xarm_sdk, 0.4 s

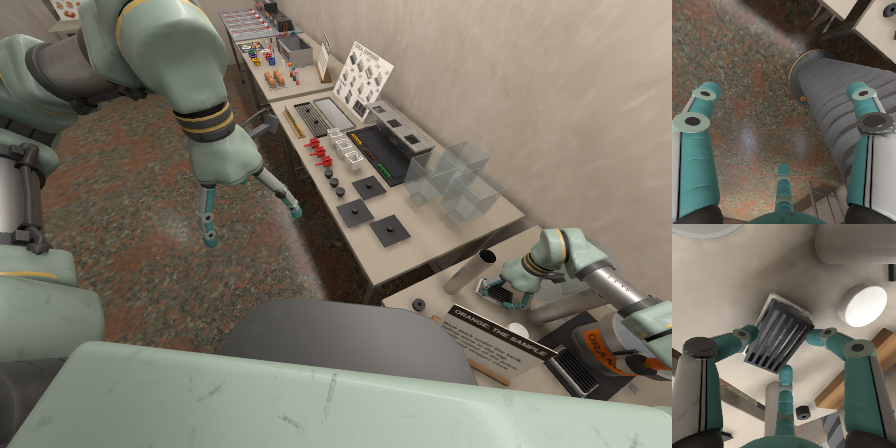R 372 -453 857, -11 6 -99, -85 50 13, 58, tips 0 -41 147, 29 20 146, -29 20 146. L 337 182 1222, 0 0 -100, 0 -100 0, 142, tips 0 82 147, 71 -41 147, -71 -41 147. Base. Camera 98 6 1524, 58 6 -81, 10 -100 0
right.set_servo_cartesian([372.1, -453.0, 857.2, 172.7, -0.3, -120.6])
right.set_gripper_position(348)
right.move_thumb(0.0, -40.8, 146.8)
right.move_index(29.1, 19.8, 146.1)
right.move_middle(-29.2, 19.9, 146.0)
left.set_servo_cartesian([336.7, 182.2, 1221.8, 180.0, 0.1, 0.0])
left.set_gripper_position(850)
left.move_thumb(0.0, 82.0, 146.6)
left.move_index(71.1, -41.0, 146.5)
left.move_middle(-71.1, -41.1, 146.5)
base.move(0.0, 0.0, 0.0)

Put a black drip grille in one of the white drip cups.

right.set_servo_cartesian([374.7, -454.8, 853.0, 177.3, 0.3, -120.5])
right.set_gripper_position(256)
right.move_thumb(0.0, -34.7, 145.8)
right.move_index(28.0, 16.4, 145.7)
right.move_middle(-28.5, 16.5, 145.6)
left.set_servo_cartesian([337.1, 182.2, 1221.8, 180.0, 0.2, 0.0])
